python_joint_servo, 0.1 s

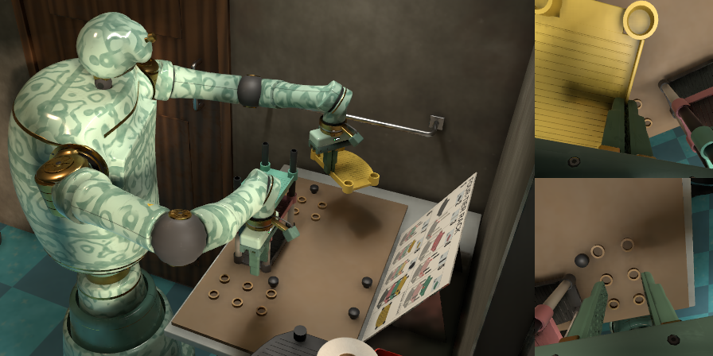R joints 108 37 -111 112 118 -88 116, 441 -152 162, 0 -1 -100, -28 -96 1, 40. L joints 81 23 -58 72 117 -137 34, 590 182 211, 1 1 -100, -85 -53 -1, 2. Torso joints 315. Base. Camera 552 -1130 1114, -8 81 -59, 99 11 2
right.servo_j([1.886, 0.642, -1.934, 1.953, 2.058, -1.535, 2.017])
right.gripper.move(0.040)
left.servo_j([1.413, 0.398, -1.010, 1.249, 2.046, -2.398, 0.601])
left.gripper.move(0.002)
torso.move(0.315)
base.move(0.000, 0.000, 0.000)

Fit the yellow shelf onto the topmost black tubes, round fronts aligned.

right.servo_j([1.886, 0.642, -1.934, 1.954, 2.057, -1.535, 2.017])
left.servo_j([1.572, 0.427, -1.140, 1.289, 2.246, -2.413, 0.957])
left.gripper.move(0.000)
